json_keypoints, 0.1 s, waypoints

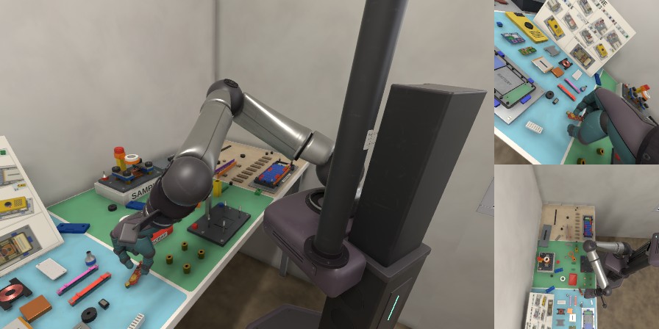R 116 488 92, 0 0 -100, 78 63 0, 10, tips 15 29 124, 15 65 125, 7 44 74, -10 40 66, -22 39 59. Base. Camera -301 518 487, 77 -50 -41, -52 -85 6
{"arm": {"points": [116.2, 487.9, 211.6, 103.9, 478.3, 91.7, 127.4, 497.3, 91.6], "thumb": [15.0, 29.1, 124.3], "index": [15.3, 64.7, 125.1], "middle": [6.6, 43.9, 73.7], "ring": [-9.7, 40.4, 66.3], "little": [-21.7, 39.1, 59.3]}, "base": [0.0, 0.0, 0.000]}

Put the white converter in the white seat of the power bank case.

{"arm": {"points": [57.1, 512.0, 168.2, 45.7, 502.4, 48.2, 68.5, 521.6, 48.2], "thumb": [15.2, 29.7, 123.9], "index": [14.6, 65.0, 124.8], "middle": [6.6, 44.0, 73.8], "ring": [-9.7, 40.7, 65.4], "little": [-21.5, 39.1, 59.3]}, "base": [0.3, -0.4, 0.000]}
